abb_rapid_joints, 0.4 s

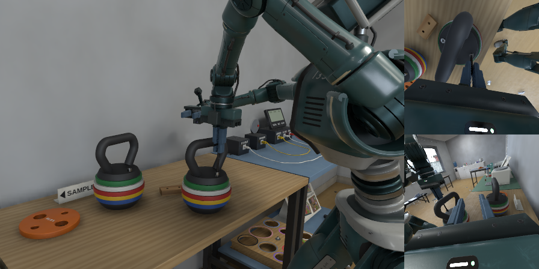R joints 80 77 -97 81 5 72 -108, 476 -326 264, 25 97 -1, 97 -25 0, 34. L joints 134 -10 -123 98 -43 53 140, 348 -90 203, 2 -3 -100, -88 47 -3, 6. Torso joints 376. Base. Camera 304 751 412, 11 -97 -20, -99 -12 3
T_ROB_R: MoveAbsJ [80.0,77.1,-97.0,80.9,5.4,72.4,-107.8], vmax, fine, tool0;
T_ROB_R: g_MoveTo 34.0;
T_ROB_L: MoveAbsJ [133.6,-9.5,-122.8,97.9,-43.2,52.7,140.4], vmax, fine, tool0;
T_ROB_L: g_MoveTo 5.7;
Set_torso [376.1];
Set_base [0.0,0.0,0.0];

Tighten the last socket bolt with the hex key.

T_ROB_L: MoveAbsJ [125.7,-5.2,-115.6,97.9,-55.0,60.0,97.9], vmax, fine, tool0;
T_ROB_L: g_MoveTo 0.0;
